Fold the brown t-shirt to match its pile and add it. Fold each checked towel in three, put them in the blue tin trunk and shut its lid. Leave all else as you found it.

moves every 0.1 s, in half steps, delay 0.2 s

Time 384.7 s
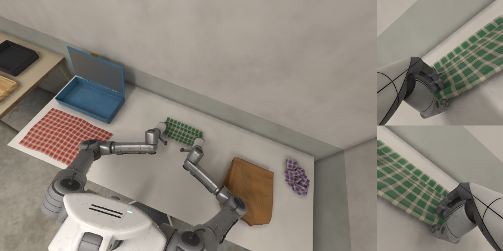C561 R553789369505599512536488593031t515530634i525576635m507577635r489579631e592740265 L496790391504599512464513407030t515469633i525424635m506423635r488421632e399749338

R500502500 L498502501t499504501
Rt500502500i500496500m500497500r500497500 Lt500500501i500503500m500504500r500504500
R500502500t500504500m500499500r500497500 L498502501t500498500m500501500
Rt501511498i500495499m500497499r500498500 Lt501490498i499505499m500503499
R501502502t501517496i499492498m500496499 Lt501483496i499508498m500504499
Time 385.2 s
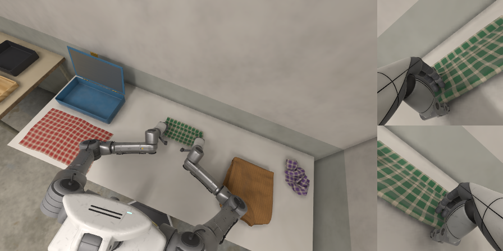C561 R553789369504599511536488593035t514525634i525575636m507575635r489576631e592739266 L496789391505599511464512407033t515474634i525425635m506425635r488424632e399749338

Rt501513497m500496499r500498500 Lt501487497m500504499r500503500
Rt500512496i499493498m500495499r500494500 L500498500t501486496i499508498m500505499r500506500
Rt500507498r500494500 Lt500489497i500507499m500505499r500506500
Rt500510497i500494499m500495499r500495500 Lt500490497i500507499m500505499r500505500
R500498500t500509497i500493498r500497500 L500498500t499493498i500505499m500504499r500504500
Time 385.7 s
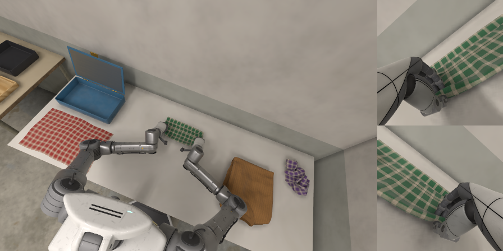C561 R553790369505599511536488593011t517542631i524567633m507570634r489571631e592739266 L496790392504599512464512407008t518456630i524434633m506430634r488429632e399749338

Rt500510497m500496499r500498500 Lt499493498i499506499m500504500r500504500
Rt500509497i499493498m500496499r500497500 Lt499494498
Rt499508498 Lt499493497i499506498m500504499r500503500
R500498500t500508497i499493498m500496499r500498500 Lt500492497i500507498m500504499r500503500
Rt500509497i499492498m500496499r500498500 Lt500491497m500504499
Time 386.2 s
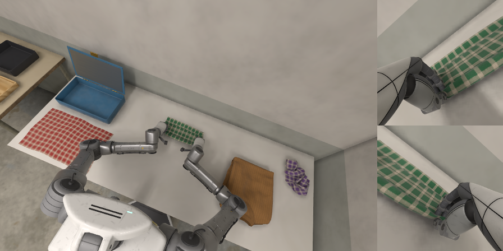C561 R553790369505599512536488593003t518546630i524564633m507566633r489566631e592739266 L496790392504599512464512407002t518454630i524437634m506435634r489435632e399749338

Rt500509497 L500500500t500490497i499508498m500504499
Rt500509497m499496500r500498500 Lt500489496i499509497m500505498r500501500
Rt500510496i500491497m499495499 Lt500488495r500502500
R500500500t500510496r500498500 Lt500488495i499509497m500506498
Rt500511496m500495499 Lt500488495
Rt500511496i499491497 Lt500488495
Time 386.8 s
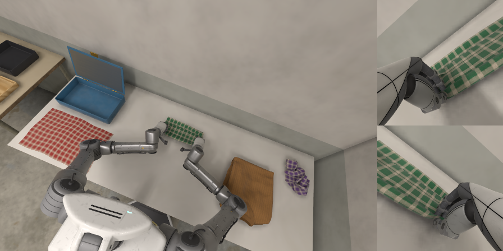C561 R553789370505599512536488593001t518547631i524563634m506564634r489562631e592739266 L496790392504599512464512407000t518453631i525438634m506436634r489439632e399749338

Rt500511496r500499500 Lt500487495i498508497
Rt500512495i498490497m500495498r500499500 Lt500487495r500501500
Rt500512495 Lt500487495i499509497
Rt500512495r500499500 Lt500487495m500506498
Rt500512495m500494498 Lt501487495
Rt500513495r500499500 Lt501487495
Rt500513495i499490496 L498498501t501487495m499507498r500501500
R500494500498500501500t501513495 L498494501498500501500t501487495i498510497
R500486500t501513495r500499500e505486509 L498488501t501486494e504488512
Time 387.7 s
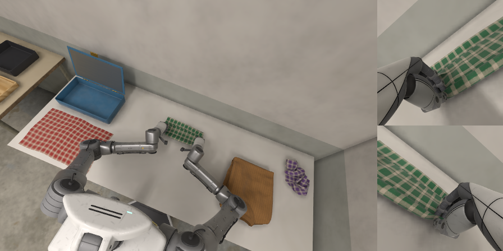C561 R553789370505599512536488593000t518547631i524562634m506563635r489560631e592739266 L496790392504599512464512407000t518453632i525439634m507436635r489441632e399749338

R501482502498500501500t501513495 L501482502498500501500t501486494m500507497
R501478502498500501500t501513495m500494498 L502478504498500501500t501485494i498510496r500501500
R502474504498500501500t501513495i499489497 L500476504498500501500t501485494m500507497
R503472505496500502500t501513494i499489496 L501472506498500501500t501485494
R503470510t501513494i499488496m500493497 L502470508496500502500t501485494i499511496
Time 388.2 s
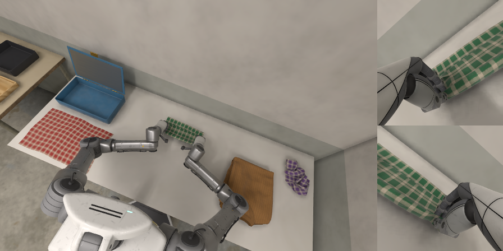C561 R554786371504599510536489593000t518547631i524563635m506563635r489559631e593737267 L497786393504599510464511407000t518453632i524439635m506437635r489442632e400746340

R504468512496500502500t501514494r500499500 L503468510t501485494
R505466513t501514494 L505466513496500502500t501485494
R506464512497500499500t501514494 L506464515t501485494m500508497r500501500
R507462514496500500500t501514494 L506462515496500500500t501484494
R506460517496500502500t501514494e504470525 L506462515t501484494
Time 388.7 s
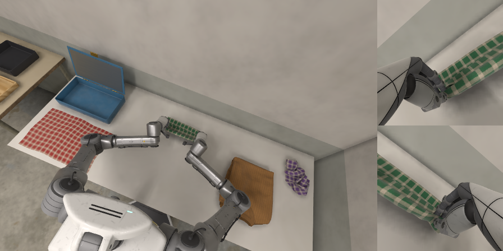C561 R555778374502600507536492593000t518547632i525562635m507563635r489558631e594732271 L498778396502600507464507407000t518453632i525439635m506437635r489442632e402743344

R503474510t501514494 L503474510498500501500t501484493
Rt501514494 Lt501484493m499509496r500501500
Rt501514494 Lt501484493i498512495
Rt501514494 Lt501484493
Rt501514494 L499498498t501484493
